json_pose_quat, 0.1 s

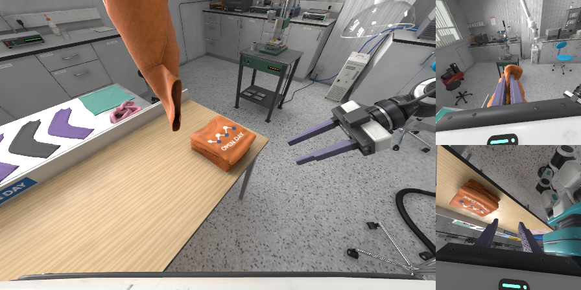R 407 -222 227, 0 77 -64, -100 0 0, 58. L 459 115 694, 86 -41 -31, -43 -90 0, 10. Base. Head 0 49. Camera 148 0 547, 66 0 -75, 0 -100 0
{"right": {"position": [0.407, -0.222, 0.227], "rotation": [0.301, -0.641, 0.641, 0.297], "gripper": 0.058}, "left": {"position": [0.459, 0.115, 0.694], "rotation": [0.131, 0.790, -0.178, 0.572], "gripper": 0.010}, "base": [0.000, 0.000, 0.000], "head": [-0.001, 0.851]}

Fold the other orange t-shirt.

{"left": {"position": [0.459, 0.115, 0.695], "rotation": [0.131, 0.789, -0.178, 0.573], "gripper": 0.007}, "base": [0.000, 0.000, 0.011], "head": [0.001, 0.851]}
